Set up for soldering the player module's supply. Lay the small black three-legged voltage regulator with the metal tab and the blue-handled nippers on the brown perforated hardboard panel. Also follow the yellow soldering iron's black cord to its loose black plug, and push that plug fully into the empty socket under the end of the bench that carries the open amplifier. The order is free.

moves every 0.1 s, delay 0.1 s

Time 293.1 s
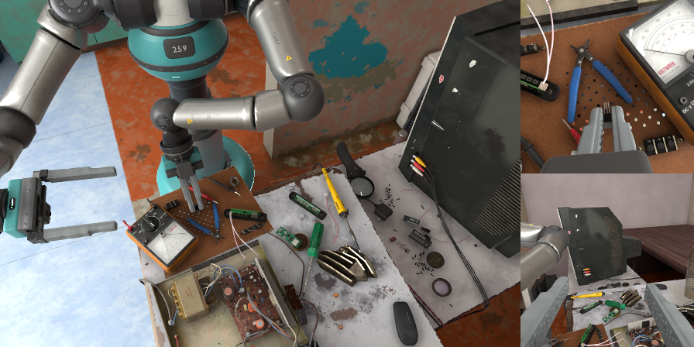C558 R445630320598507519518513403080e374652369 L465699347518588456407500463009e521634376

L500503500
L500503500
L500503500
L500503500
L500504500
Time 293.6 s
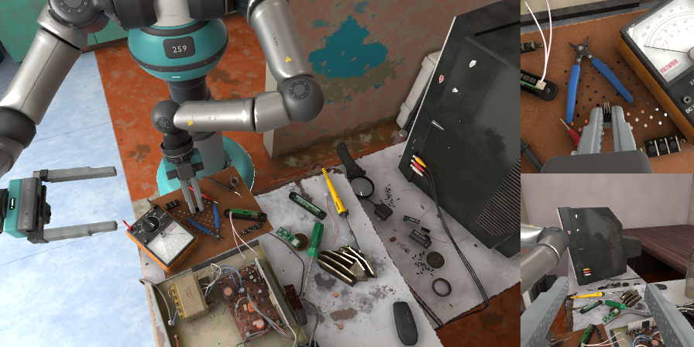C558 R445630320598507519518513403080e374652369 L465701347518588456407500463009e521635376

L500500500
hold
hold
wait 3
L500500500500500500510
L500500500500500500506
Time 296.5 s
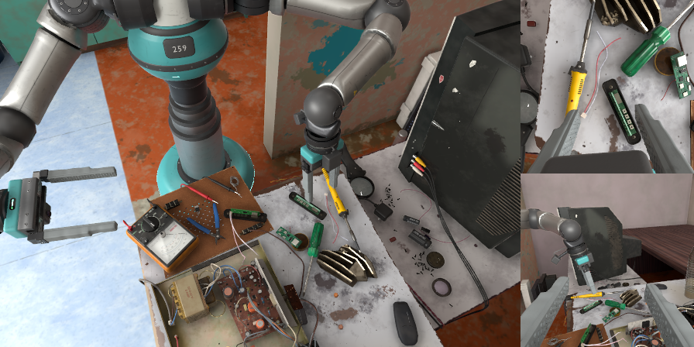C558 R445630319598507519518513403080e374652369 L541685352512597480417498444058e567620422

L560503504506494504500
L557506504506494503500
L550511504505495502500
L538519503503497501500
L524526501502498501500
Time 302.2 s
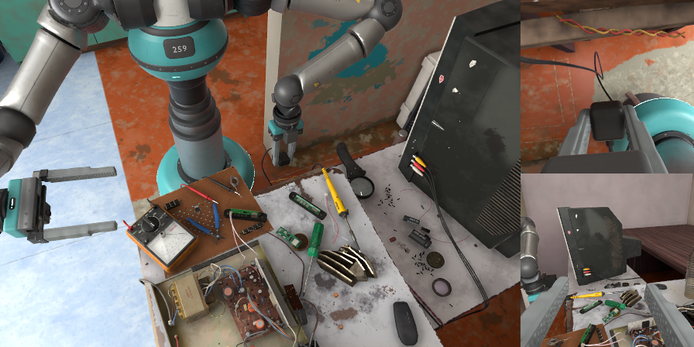C558 R445630319598507519518513403080e374652369 L517718392502598482407495463033e569629437

L480516485491499493500
L484513489493500495500
L492507494497500497500
L498502498499500499500
hold
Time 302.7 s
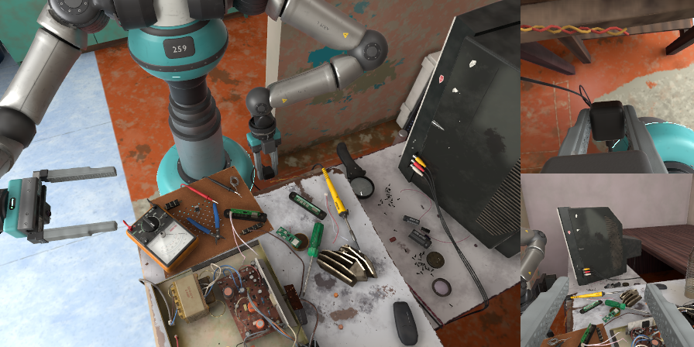C558 R445630320598507519518513403080e374652369 L509725386512595471407500462033e562643422

hold
hold
hold
hold
hold
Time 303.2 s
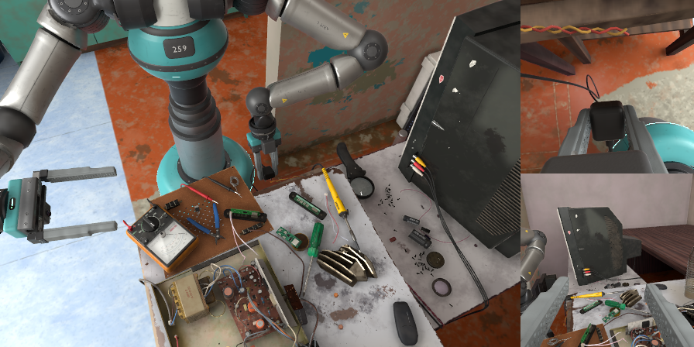C558 R445630320598507519518513403080e374652369 L509725386512595471407500462033e562643422

hold
hold
hold
hold
hold
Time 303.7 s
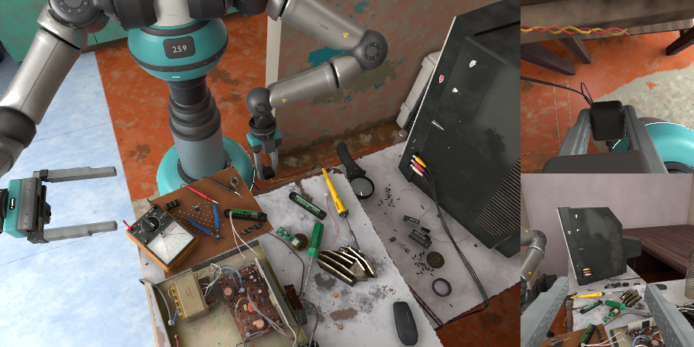C558 R445630320598507519518513403080e374652369 L509725386512595471407500462033e562643422

hold
hold
hold
hold
hold
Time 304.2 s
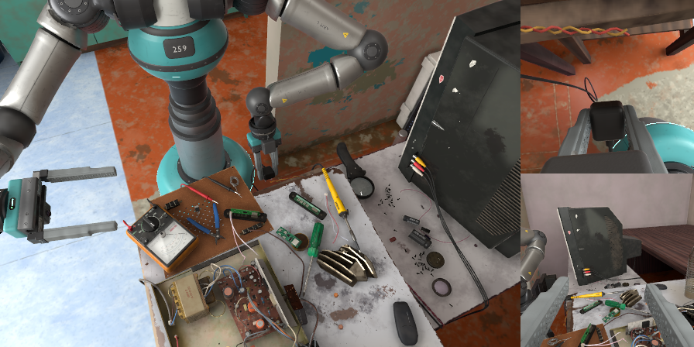C558 R445630320598507519518513403080e374652369 L509725386512595471407500462033e562643422

hold
hold
hold
hold
hold
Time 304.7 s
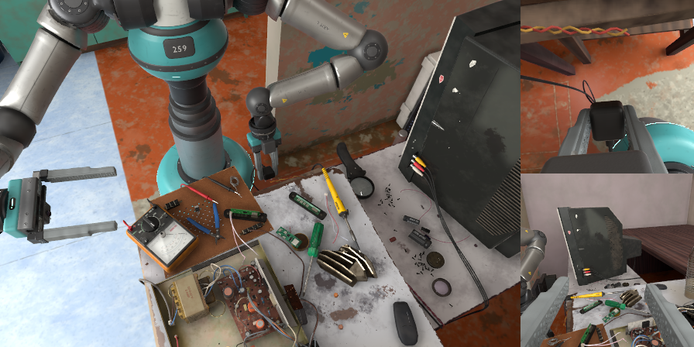C558 R445630320598507519518513403080e374652369 L509725386512595471407500462033e562643422

hold
hold
hold
hold
hold
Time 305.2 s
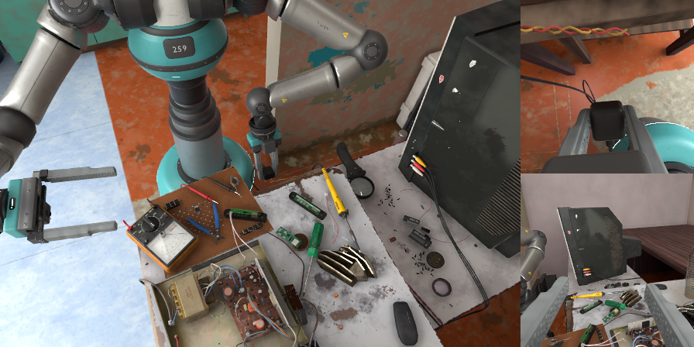C558 R445630319598507519518513403080e374652369 L509725386512595471407500462033e562643422

hold
hold
L500500500499500500500
L500502498495500500500
L500505495489500499500
L499506493484501498500
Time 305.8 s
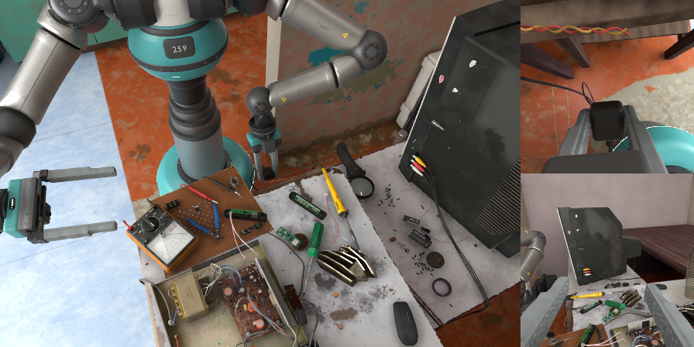C558 R445630319598507519518513403080e374652369 L509726386512593466407498463033e562643422

L498505491481502497500e495515506
L496503488479502497500e492518503
L492503485478503496500e488523500
L490503482477502494500e482529496
L488502479477501492500e476532492
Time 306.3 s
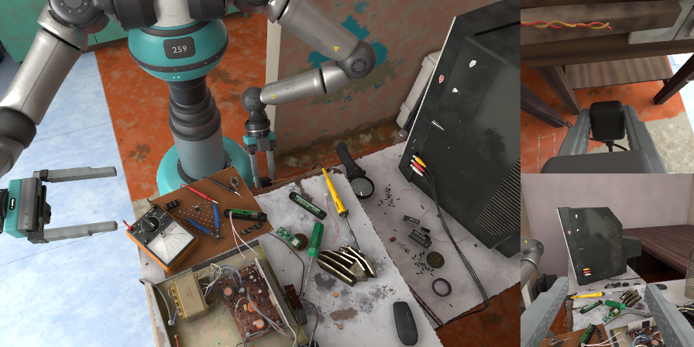C558 R445630320598507519518513403080e374652369 L507728380516574435405492469033e558653425

L487502475478499491500e471533489
L486503473478498490500e466534488
L486503473479496490500e462533488
L485502474479495490500e459532494
L486501475480494490500e458529499
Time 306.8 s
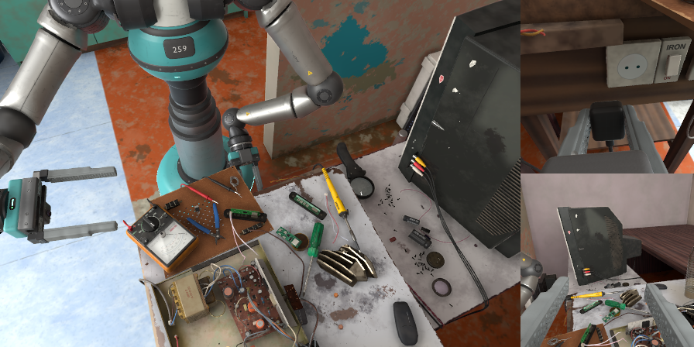C558 R445630320598507519518513403080e374652369 L500730367529538412405496468033e542670420

L487501477482495490500e459524499
L489501480484497492500e464519500
L491501482486498493500e470515502
L496500484491499495500
L501500485496500498500
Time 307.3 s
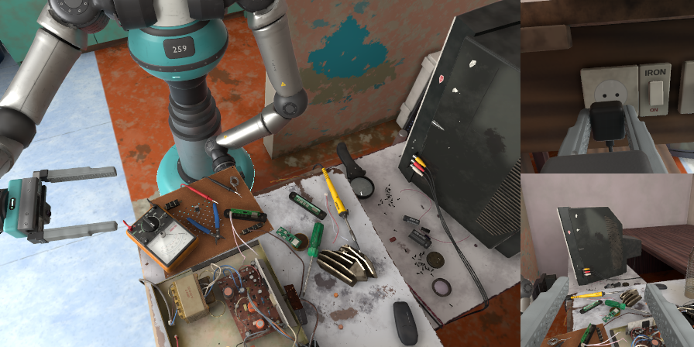C558 R445630320598507519518513403080e374652369 L494731356538505408408500462033e522683420

L502500490
hold
L500500500500500499500
hold
hold
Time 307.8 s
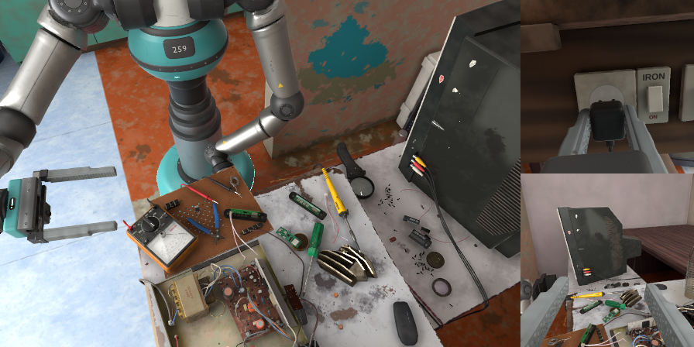C558 R445630320598507519518513403080e374652369 L494730352538503408408501462033e519683419

hold
hold
hold
hold
hold
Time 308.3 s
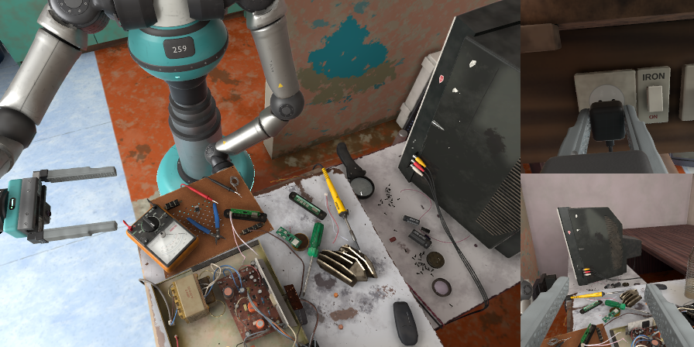C558 R445630319598507519518513403080e374652369 L494730352538503408408501462033e519683419

L501501499
L502501497499500500500
L502501496499500499500
L502501496499500499500
L502501495
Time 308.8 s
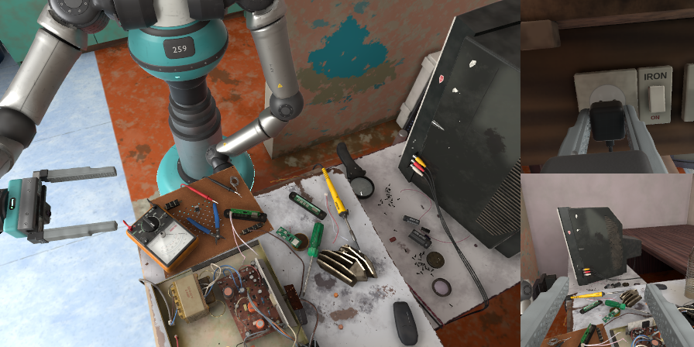C558 R445630320598507519518513403080e374652369 L495731351538501408408501462033e519683418

L502501495499500499500
L501500496
L501499497
L502499496
L502499496
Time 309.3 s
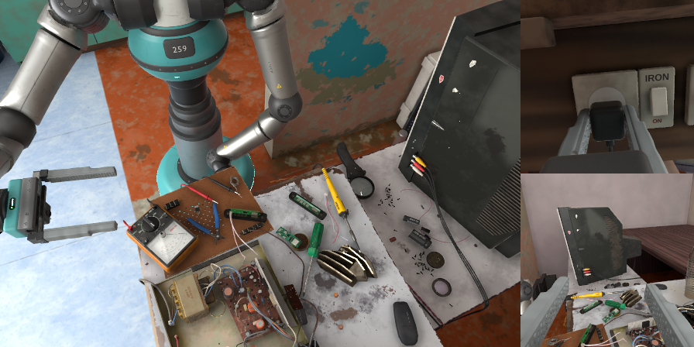C558 R445630320598507519518513403080e374652369 L496731349538500408408502462033e518683418

L502499496
L502498496
hold
hold
L500500499
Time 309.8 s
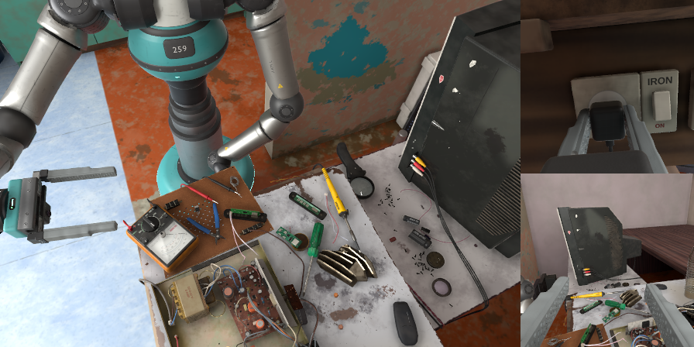C558 R445630319598507519518513403080e374652369 L497730347538500408408502462033e519683417

L501500497
L501500496
L502499495
L502500495
L502500495
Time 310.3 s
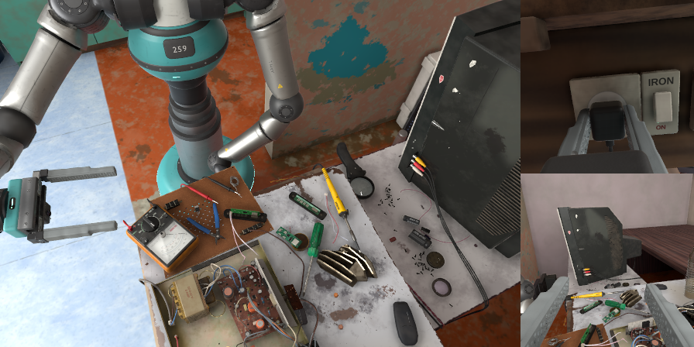C558 R445630320598507519518513403080e374652369 L497730346538500408408502462033e519682416

hold
hold
hold
L502499495
L503499492
L504499491
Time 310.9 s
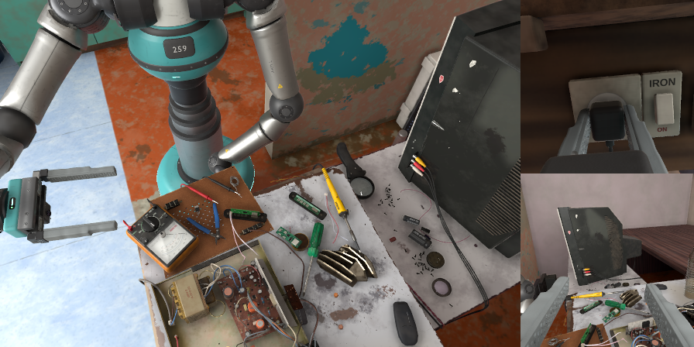C558 R445630320598507519518513403080e374652369 L497730345538500408408502462033e519682416

L505498489
L505498487
L506498486
L505498488
hold
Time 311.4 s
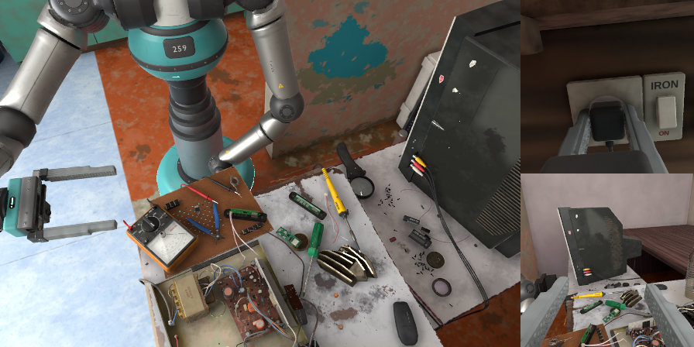C558 R445630320598507519518513402080e374652369 L498730344538501408408502462033e519682415

hold
L504498491
L502499494
L501499497
L500499499
L499499500
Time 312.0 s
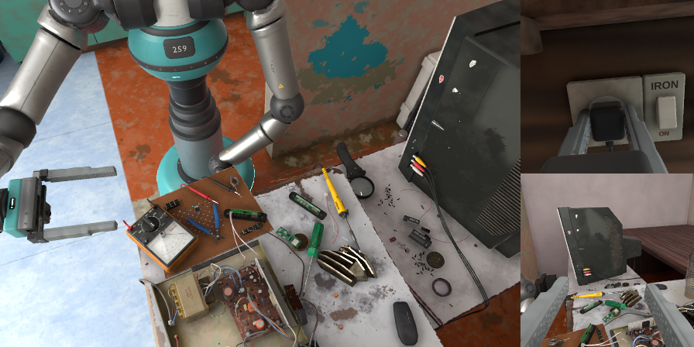C558 R445630320598507519518513403080e374652369 L498730343538501408408502462033e519682416

L499499501
L499499502
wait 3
L499499501
L500500500499500500520
hold
L500500499
L500500500
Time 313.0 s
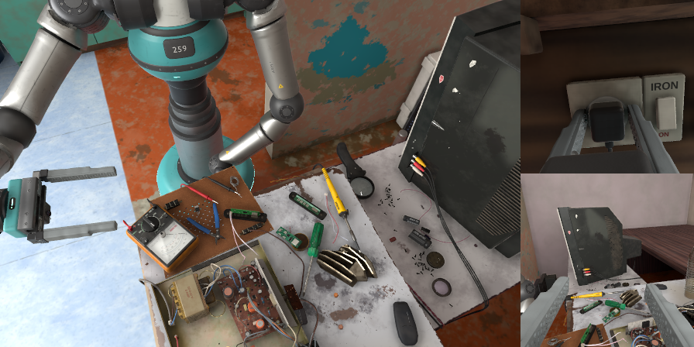C558 R445630320598507519518513403080e374652369 L498730343538500408408501462048e519682416

hold
hold
L500500501
L498500507
L495500513e499501502
L492500519
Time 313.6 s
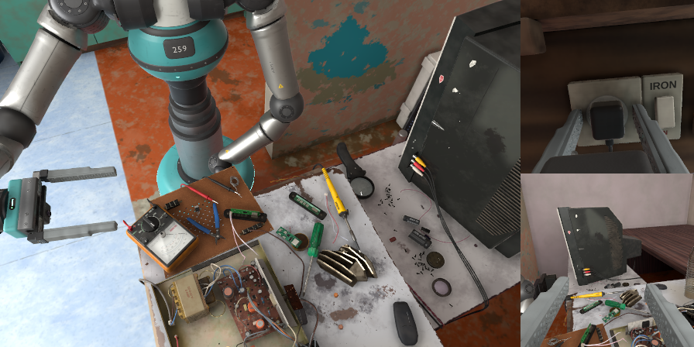C558 R445630319598507519518513403080e374652369 L497730345538500408408502462053e519682416

L491499521
L492500521
L493500517
L495500509
L498500503
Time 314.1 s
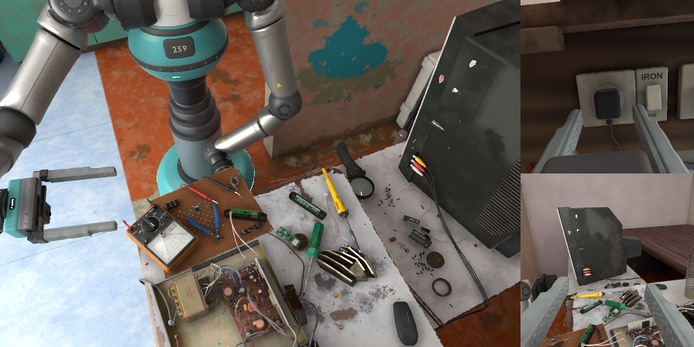C558 R445630320598507519518513403080e374652369 L493730355538500408408502462053e518684420

hold
hold
hold
hold
hold
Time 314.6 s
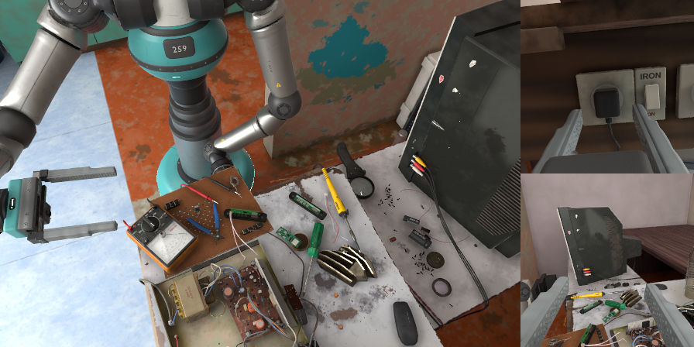C558 R445630320598507519518513403080e374652369 L493730355538500408408502462053e518684420

hold
hold
hold
hold
hold
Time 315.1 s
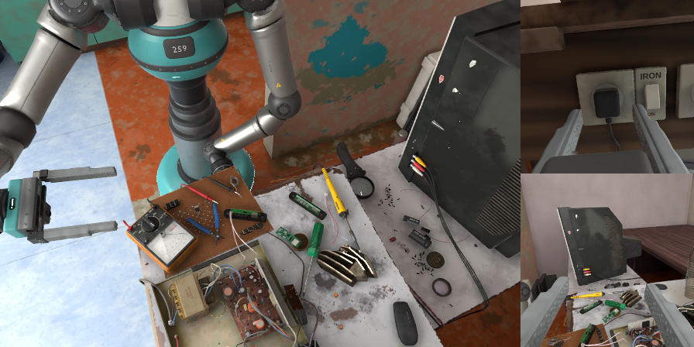C558 R445630320598507519518513403080e374652369 L493730355538500408408502462053e518684420

done
